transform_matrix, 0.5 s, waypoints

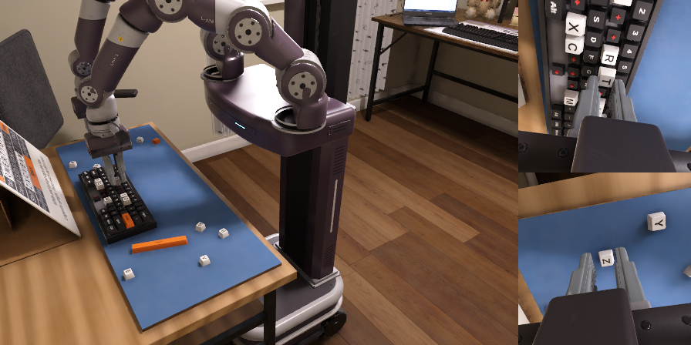R 425 -332 809, 0 -10 -99, -100 -1 0, 25. L 454 -24 826, 1 10 -99, -100 2 -1, 15. Base. Camera 623 906 1399, -45 -71 -54, -84 54 -1
right matrix: 0.012 -1.000 0.000 0.425 -0.995 -0.012 -0.100 -0.332 0.100 0.001 -0.995 0.809; gripper: 0.025
left matrix: -0.020 -1.000 0.011 0.454 -0.995 0.021 0.100 -0.024 -0.100 -0.009 -0.995 0.826; gripper: 0.015
base: 0.000 0.000 0.000

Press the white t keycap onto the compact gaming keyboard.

right matrix: 0.012 -1.000 0.000 0.425 -0.995 -0.012 -0.100 -0.334 0.100 0.001 -0.995 0.792
left matrix: -0.010 -1.000 0.016 0.454 -0.995 0.012 0.097 -0.023 -0.097 -0.015 -0.995 0.807; gripper: 0.012
